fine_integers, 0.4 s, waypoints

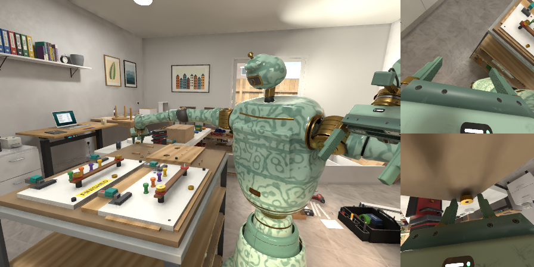R 377 -870 38, -7 -61 -79, 99 -12 0, 46. L 369 372 254, 54 -22 -81, -38 -92 -1, 110. Base. Camera 809 489 376, -57 -80 -20, -81 58 2
37705,-87017,3813,19625,17427,-6695,4649,36932,37172,25379,28312,-5643,9179,11000,0,0,0

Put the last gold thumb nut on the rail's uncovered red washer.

37649,-87064,3772,19633,17428,-6682,649,36943,37185,25378,28310,-5640,9177,11000,0,-10,-3
